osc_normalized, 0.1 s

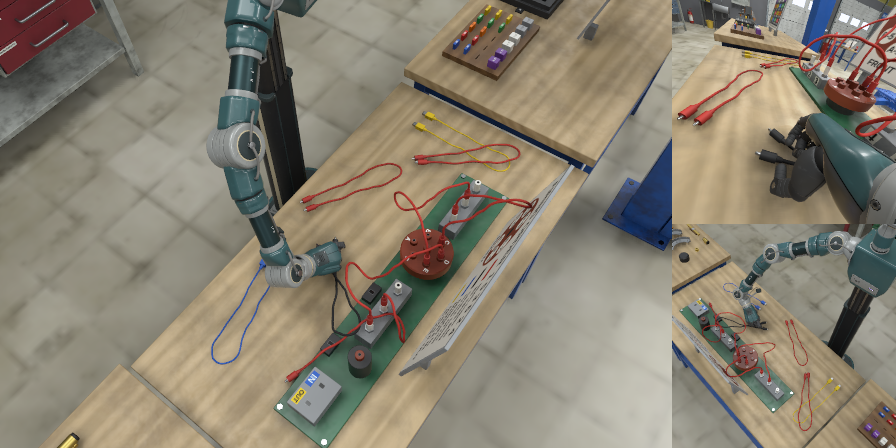R 326 -404 813, -25 35 -90, 63 77 13, 17, tips 17 24 106, 17 70 108, 6 43 74, -10 40 66, -22 39 59. Base. Camera 781 -1017 2181, -30 44 -85, 87 49 -5

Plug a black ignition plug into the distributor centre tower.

[-0.009, -0.013, 0.001, 0.000, 0.000, 0.000, 0.63, 0.000, 0.000, 0.000, 0.000, 0.000, 0.000, 0.000, 0.000, 0.000, 0.000, 0.000, 0.000, 0.000, 0.000, 0.000, 0.000, 0.000, 0.000]
